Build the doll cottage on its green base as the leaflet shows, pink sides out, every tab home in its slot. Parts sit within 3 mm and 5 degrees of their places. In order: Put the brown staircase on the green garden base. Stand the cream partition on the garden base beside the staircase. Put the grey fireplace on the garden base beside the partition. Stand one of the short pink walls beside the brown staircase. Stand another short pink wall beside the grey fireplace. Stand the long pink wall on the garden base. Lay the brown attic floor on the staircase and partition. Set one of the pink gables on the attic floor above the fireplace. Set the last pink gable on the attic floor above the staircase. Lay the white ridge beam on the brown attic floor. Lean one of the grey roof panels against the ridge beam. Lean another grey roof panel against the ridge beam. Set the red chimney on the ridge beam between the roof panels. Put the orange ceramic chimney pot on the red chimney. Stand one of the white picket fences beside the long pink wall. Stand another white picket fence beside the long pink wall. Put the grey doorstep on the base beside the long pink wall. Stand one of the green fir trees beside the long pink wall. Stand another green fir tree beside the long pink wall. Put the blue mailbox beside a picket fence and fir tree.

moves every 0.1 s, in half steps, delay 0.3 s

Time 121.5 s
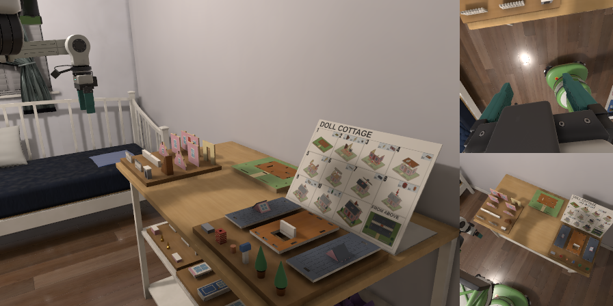C517 R368552574500600500556500417094e295496536

hold
B502499501
B505495504
B510489509
B516484513
B522480517
B526476521
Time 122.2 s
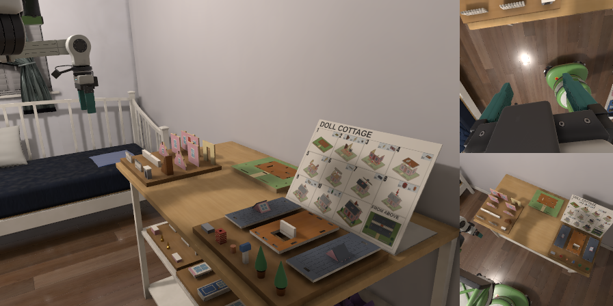C517 R369552574500600500557500418094e297496535

B530471524
B534468527
B538465529
B540463531
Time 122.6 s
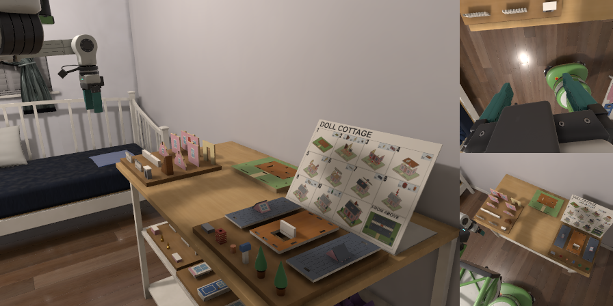C517 R375552576500600500562500422094e305496533

B541462533
B543460534
B544460534
B543461533
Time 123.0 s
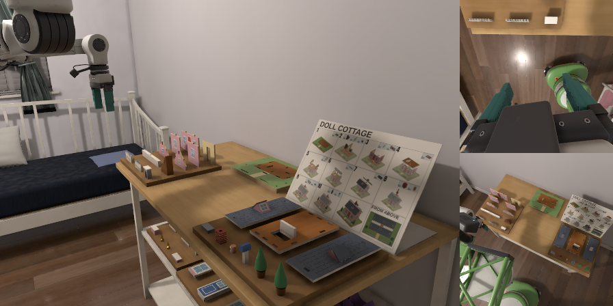C517 R384552580500600500569500428094e318496531

B541462532
B539463531
B536466529
B533469526
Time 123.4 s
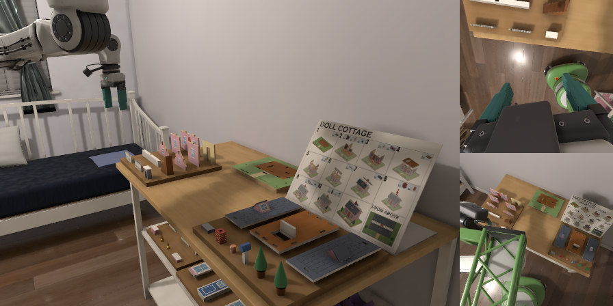C517 R393552586500600500577500436094e333496530

B529472522
B524477519
B520482516
B515486512
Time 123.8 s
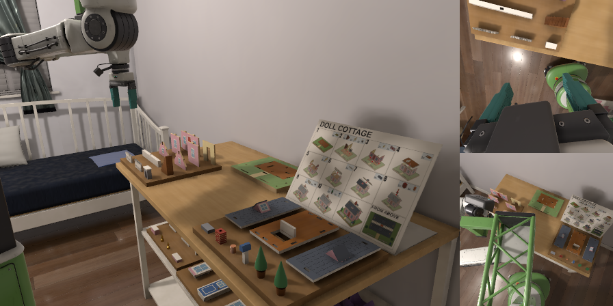C517 R401552590500600500581500442094e345496530

B509491507
hold
hold
hold
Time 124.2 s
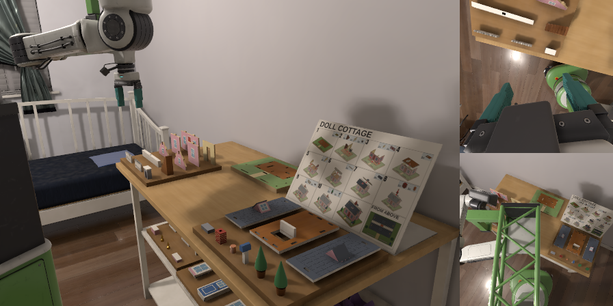C517 R403552593500600500584500445094e350496530

hold
hold
hold
R512504500500496500500
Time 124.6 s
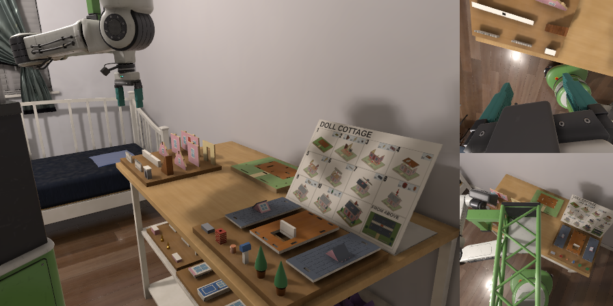C517 R403552593500600500584500445094e350496530

R523508499500490500500
R535514499500484500500
R542518499500476500500
R549522499500468500500
R554526499500464500500
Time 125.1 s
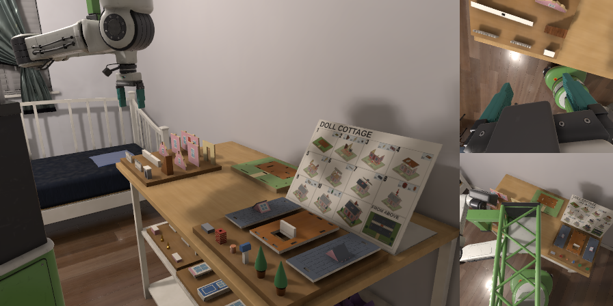C517 R406553593500600500585500448094e350497531

R557530500500464500500
R556532498500462500460
R552534500500462500460e526526533
R549538499500462500460
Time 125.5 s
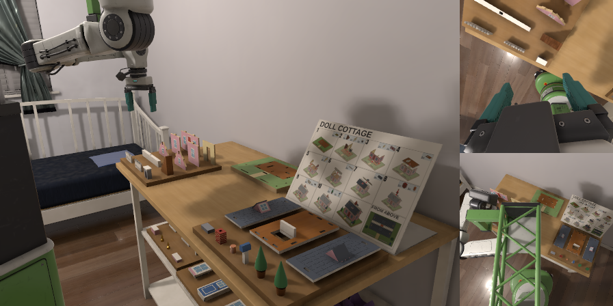C517 R417559593500600500596500471094e356503540

R545544500500462500500
R542548499500462500463
R535552499500462500500
R528556499502462499500
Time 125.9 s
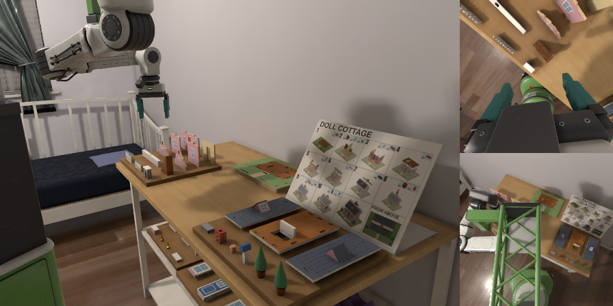C517 R427565593500600500600500496089e360508545

R521558499502462499500
R516558499500464500500e517538496
R510554501500468500500
R504546500500472500500
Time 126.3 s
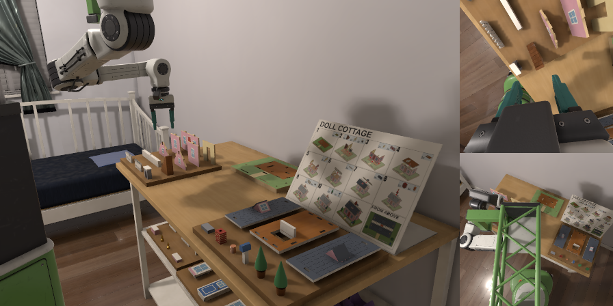C517 R435578593500600500596500528052e367520547

R503538498500480500500
R502528499502490499500
R500516500502496499500
R500504500500498500500
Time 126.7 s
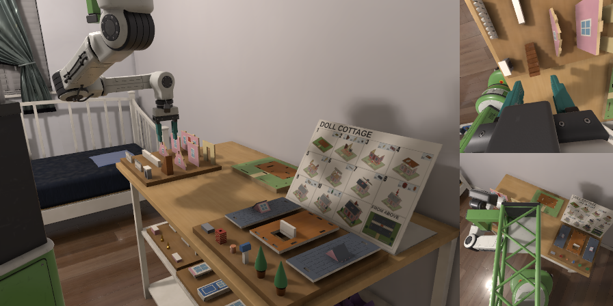C517 R437589592500600499587500549052e369527546

hold
hold
R494518499
R491538496
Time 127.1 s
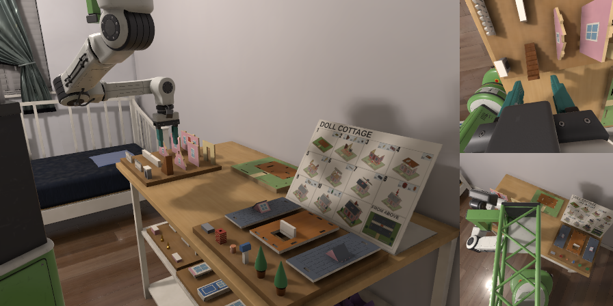C517 R437592593500600500586500552052e370528545

R491554496
R493560497500500500490e504520488
R496556498
R497542499
